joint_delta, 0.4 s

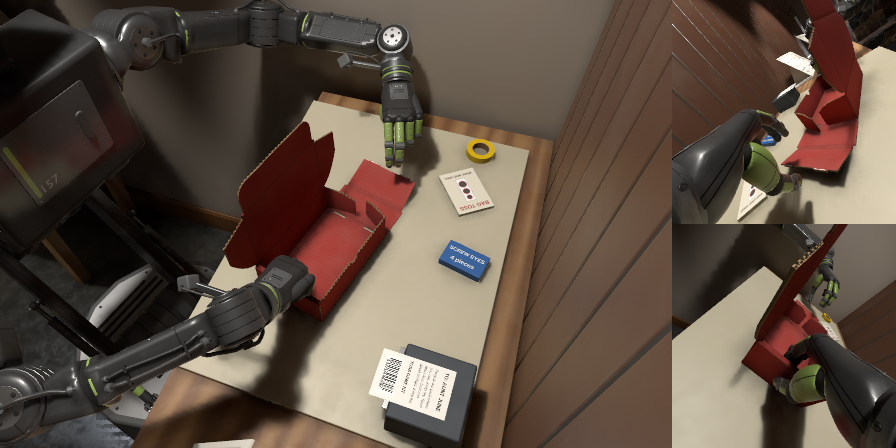R joints 66 19 -70 82 97 -62 -45, 464 65 48, -4 16 -99, -11 98 17, 4, tips 17 41 124, 23 60 125, 7 59 124, -10 44 57, -22 42 51. L joints 15 66 -7 76 128 -69 -75, 473 414 83, 27 -41 -87, -50 72 -49, 59, tips 15 -10 124, 24 -84 125, 6 -84 125, -10 -40 66, -21 -39 59. Torso joints 355. Base. Camera 809 -257 895, -34 47 -81, 84 54 -3

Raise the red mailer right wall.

R498500501496503500498496t503528486i498488496m499490495r500499500l500500500 L514478487488484505487501t500500500i500500500m500501500r500500499l500500500
